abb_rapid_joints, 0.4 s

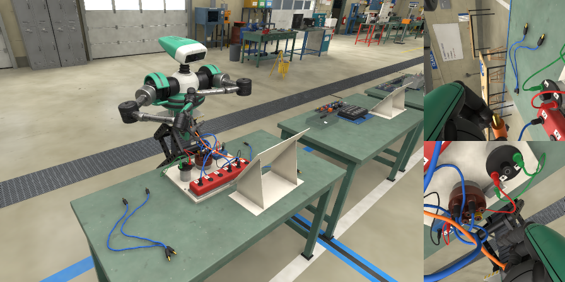R joints 84 58 -72 81 133 -108 122, 437 -200 296, -30 94 -14, -40 -26 -88, 71, tips 15 -12 123, 15 104 124, 6 44 74, -10 40 66, -21 39 59. L joints 99 8 -93 126 29 -74 22, 347 -176 274, 80 -1 -60, 0 100 -2, 3, tips 15 -35 124, 16 -60 126, 6 -45 62, -10 -43 56, -22 -42 51. Torso joints 286. Base. Camera 1427 -936 917, -67 57 -48, 63 78 4
T_ROB_R: MoveAbsJ [83.6,57.9,-71.6,81.3,133.2,-108.0,121.5], vmax, fine, tool0;
T_ROB_R: g_MoveTo 71.0;
T_ROB_R: Set_thumb [14.9,-12.1,123.0];
T_ROB_R: Set_index [15.2,104.2,124.2];
T_ROB_R: Set_middle [6.0,43.5,74.3];
T_ROB_R: Set_ring [-10.1,40.0,65.7];
T_ROB_R: Set_little [-21.2,39.0,59.5];
T_ROB_L: MoveAbsJ [98.5,8.4,-93.3,126.5,28.8,-73.9,21.8], vmax, fine, tool0;
T_ROB_L: g_MoveTo 2.9;
T_ROB_L: Set_thumb [15.4,-34.6,124.0];
T_ROB_L: Set_index [15.7,-59.8,125.6];
T_ROB_L: Set_middle [6.4,-45.2,62.3];
T_ROB_L: Set_ring [-9.9,-43.2,55.6];
T_ROB_L: Set_little [-21.9,-41.7,50.9];
Set_torso [286.1];
Set_base [0.0,0.0,0.0];

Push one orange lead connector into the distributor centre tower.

T_ROB_R: MoveAbsJ [81.7,58.0,-71.6,87.2,133.3,-102.9,124.6], vmax, fine, tool0;
T_ROB_R: g_MoveTo 71.1;
T_ROB_R: Set_thumb [14.8,-12.4,123.6];
T_ROB_R: Set_index [15.2,105.3,124.1];
T_ROB_R: Set_middle [6.0,43.4,74.3];
T_ROB_R: Set_ring [-10.2,39.9,65.8];
T_ROB_R: Set_little [-20.6,39.1,59.5];
T_ROB_L: g_MoveTo 0.0;
T_ROB_L: Set_thumb [17.4,-49.6,119.0];
T_ROB_L: Set_index [18.6,-42.6,119.4];
T_ROB_L: Set_middle [6.3,-45.3,62.3];
T_ROB_L: Set_ring [-10.3,-42.6,55.7];
T_ROB_L: Set_little [-22.1,-41.6,51.2];
Set_base [0.0,-0.1,0.0];
